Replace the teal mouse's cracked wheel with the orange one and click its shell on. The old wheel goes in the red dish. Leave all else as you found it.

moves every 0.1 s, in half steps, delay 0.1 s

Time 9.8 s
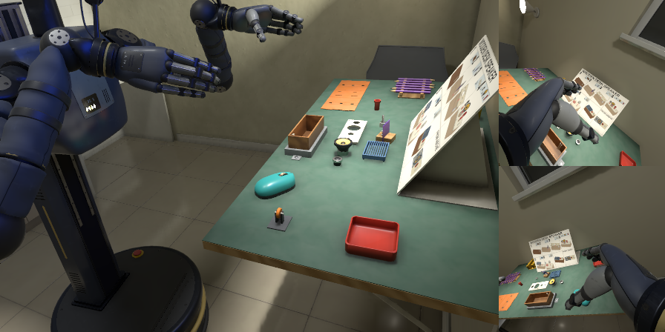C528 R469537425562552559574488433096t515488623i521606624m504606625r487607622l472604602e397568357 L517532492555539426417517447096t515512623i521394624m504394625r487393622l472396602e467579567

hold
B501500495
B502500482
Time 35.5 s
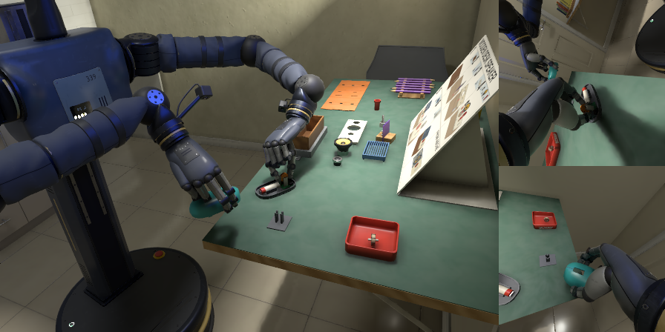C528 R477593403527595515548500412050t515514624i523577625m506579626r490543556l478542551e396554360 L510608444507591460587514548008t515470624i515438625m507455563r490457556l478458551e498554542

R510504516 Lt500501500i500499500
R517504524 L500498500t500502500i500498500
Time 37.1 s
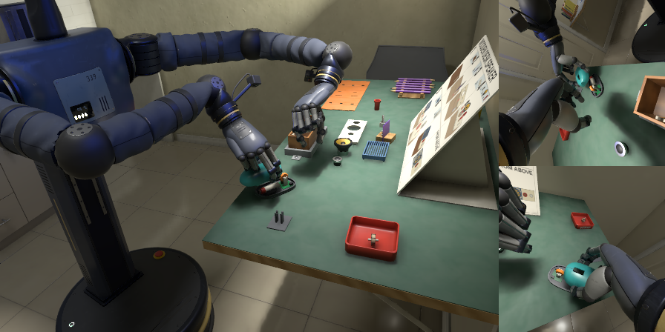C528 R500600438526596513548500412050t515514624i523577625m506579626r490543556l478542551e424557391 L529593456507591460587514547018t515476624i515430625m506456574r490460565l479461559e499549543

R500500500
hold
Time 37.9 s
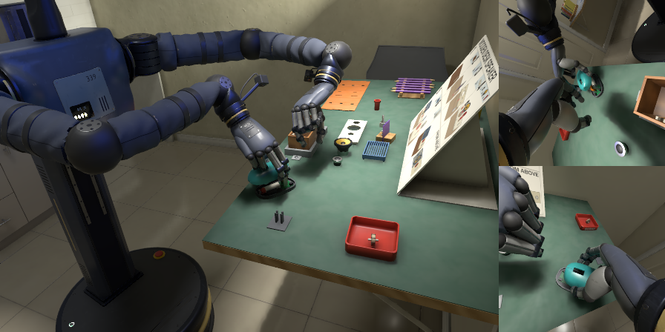C528 R506602441526596513548499412050t514514624i524577625m507579626r490543556l478542551e427558397 L529593457507591460587514547018t515476624i515430625m506456574r490460566l478461559e499549543

R507534504
R498528499
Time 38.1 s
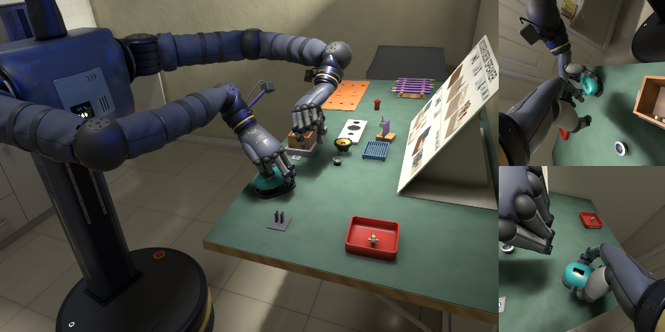C528 R509607442526596513548499412050t515514624i524577625m507579626r490543556l478542551e428559400 L529593457507591460587514547018t515476624i515430625m506456574r490460566l478461559e499549543

R498520499
R498516499
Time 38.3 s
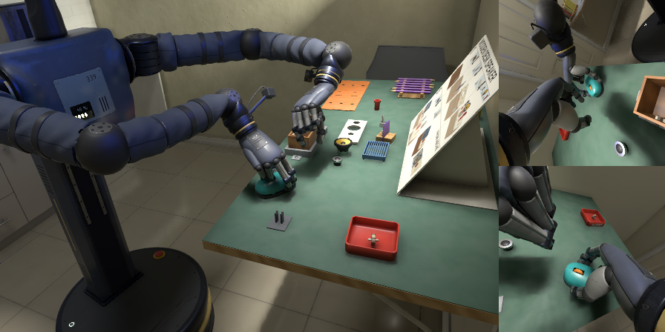C528 R509610442526596513548499412050t515514624i524577625m507579626r490543556l478542551e428561400 L529593457507591460587514547018t515476624i515430625m506456574r490460566l478461559e499549543

R497520501500500500500
R497528501
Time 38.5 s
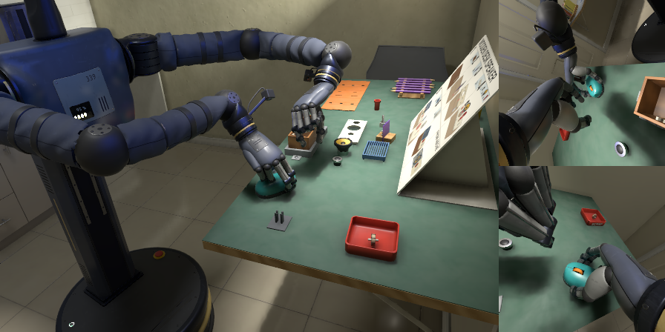C528 R509610442527595513548498412050t516514624i524577625m507579625r490543556l478542551e427561400 L529592457507591460587514547018t515476624i515430625m506456574r490460566l478461559e499549543

R497534501
R497538501
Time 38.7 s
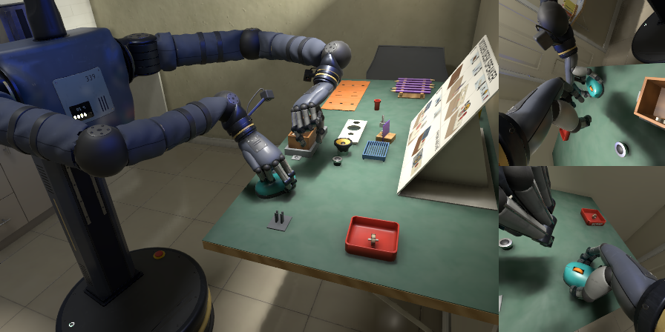C528 R509611442528595513548498412050t517514624i524578625m507579625r490543556l478542551e427562400 L529592457507591460587514547018t515476624i515430625m506456574r490460566l478461559e499549543

R497544501
R497544501e496526507
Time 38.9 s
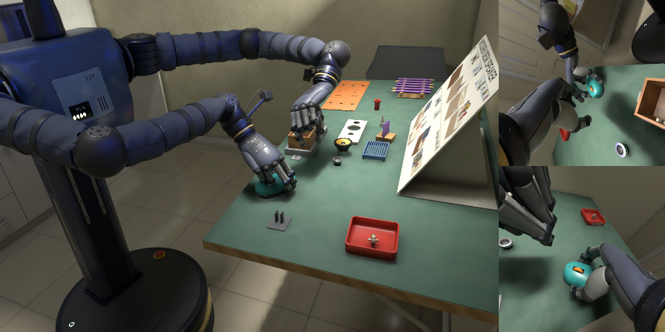C528 R508611442528595513548497412050t517514624i525578625m507579625r490543556l478542551e427562400 L528592457507591460587513547018t515476624i515430625m506456574r490460566l478461559e499549543

hold
R497540501
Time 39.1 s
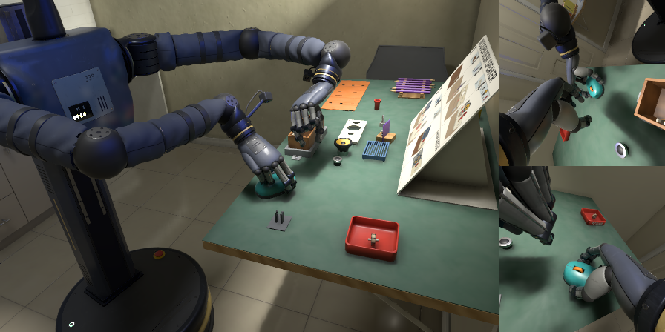C528 R508612442529595512548497412050t518514624i525578625m507579625r490543556l478542551e427563400 L528592457507591460587513547018t515476624i515430625m506456574r490460566l478461559e499549543

hold
R497538501
R500524500
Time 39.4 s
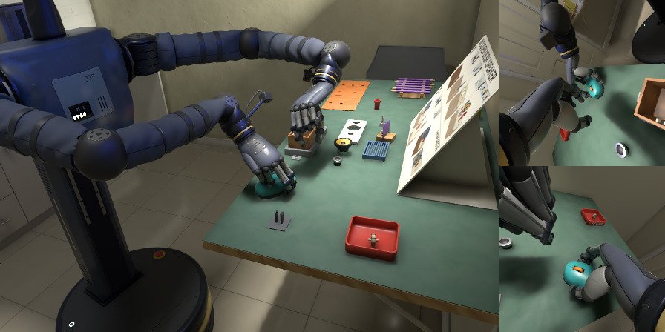C528 R508612442529595512548497412050t518514624i525578625m507579625r490543556l478542551e427564400 L528592457507591460587514547018t515476624i515430625m506456574r490460566l478461559e499549543

R500508500
R502494501
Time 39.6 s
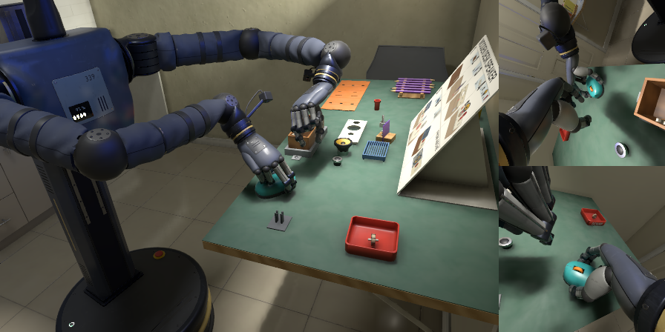C528 R508611442528595513548497412050t518514624i525578625m507579625r490543556l478542551e427563400 L529592457507591460587514547018t515476624i515430625m506456574r490460566l478461559e499549543

R503484499
R501482498
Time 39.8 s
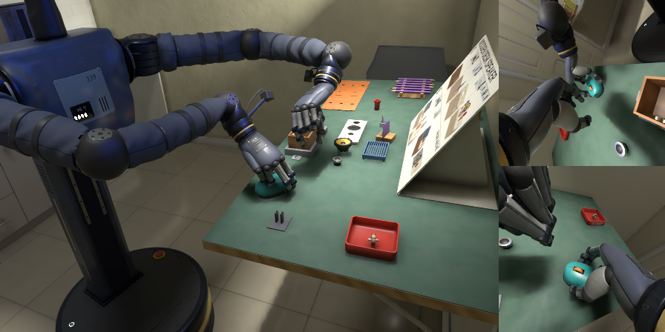C528 R509611442527596513548498412050t517514624i524578625m507579625r490543556l478542551e427563400 L529593457507591460587514547018t515476624i515430625m506456574r490460566l478461559e499549543

R498486499
hold
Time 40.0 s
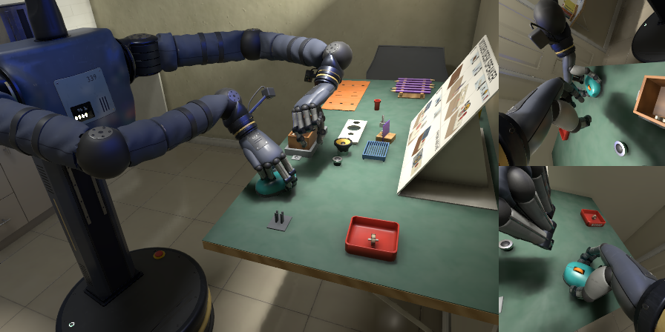C528 R509609442526596513548499412050t517514624i524578625m507579625r490543556l478542551e427562400 L529593457507591460587514547018t515476624i515430625m506456574r490460566l478461559e499549543

hold
hold
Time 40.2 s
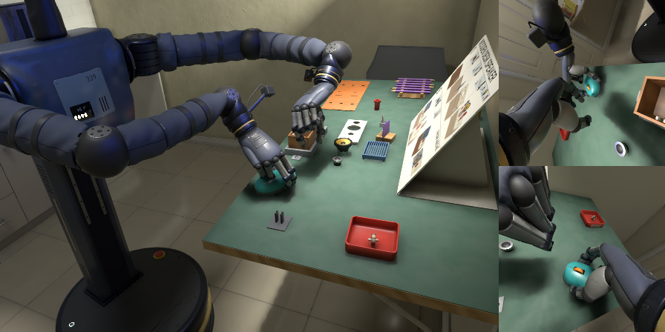C528 R509608442526596513548499412050t517514624i524578625m507579625r490543556l478542551e427562400 L529592457507591460587514547018t515476624i515430625m506456574r490460566l478461559e499549543

R500506500
R500510500t501524496i499488498m499488497
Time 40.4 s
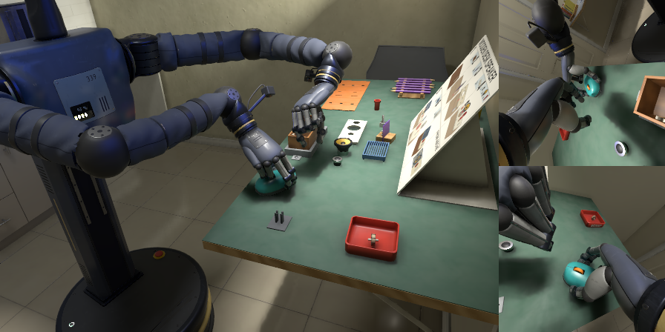C528 R509608442526596513548499412050t517514624i524578625m507579625r490543556l478542551e427562400 L529592457507591460587514547018t515476624i515430625m506456574r490460566l478461559e499549543

R500510500t500508499i500496499m500496499 L500500500
R500508500t500499500i500501500m500501500
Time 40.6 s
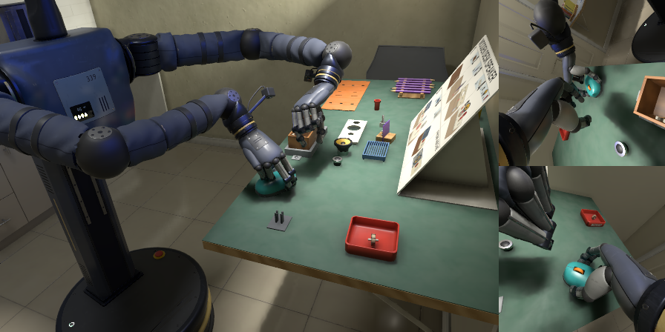C528 R509610442526596513548499412050t517514624i524578625m507579625r490543556l478542551e427562400 L529592457507591460587514547018t515476624i515430625m506456574r490460566l478461559e499549543

R498506499t500498500i500502500m500502500
Rt500498500i500503500m500503500
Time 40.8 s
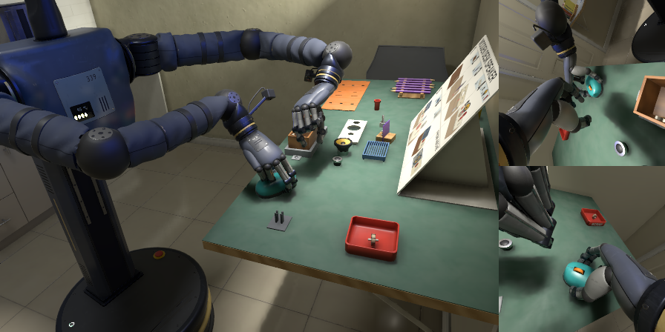C528 R509610442526596513548499412052t517512624i524579625m507580625r490543556l478542551e427563400 L529592457507591460587514547018t515476624i515430625m506456574r490460566l478461559e499549543

Rt500497500i500504500m500504500
Rt499493500i500507500m500507500r500499502l501498504
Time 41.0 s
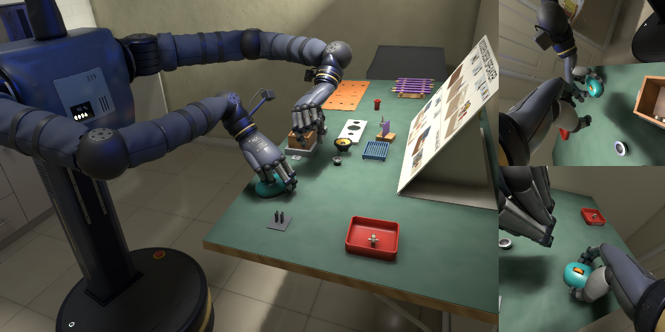C528 R509611442526596513548499412055t517511624i524580625m507582625r490543556l478542551e427563400 L529592457507591460587514547018t515476624i515430625m506456574r490460566l478461559e499549543

R500500500t499495500m500505500r500498506l500499503
R500498500t499498500r500499504l501498506
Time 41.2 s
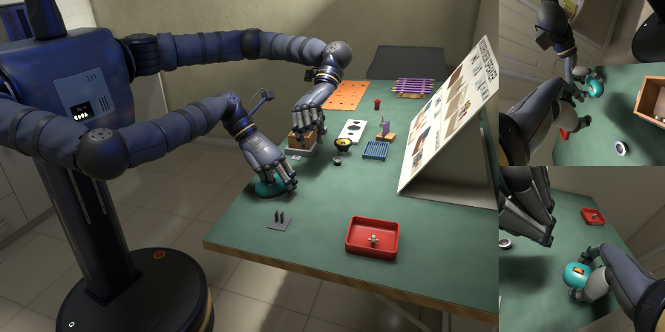C528 R509611442526596513548499412062t516508624i524584625m507585625r490542557l478541552e427563400 L529592457507591460587514547018t515476624i515430625m506456574r490460566l478461559e499549543

R496486498l500500503
R490470497r500500502l500500503
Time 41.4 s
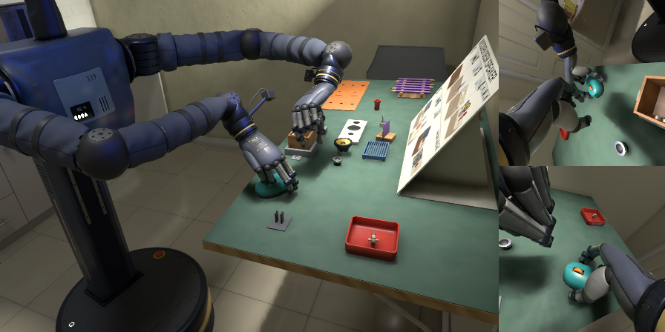C528 R509611442526596513548499412067t516505624i524587625m507588625r490541561l478540555e427563400 L529592457507591460587514547018t515476624i515430625m506456574r490460566l478461559e499549543

R479446494l500500502e497470476
R467428490r500500502e495456466 Le498492499
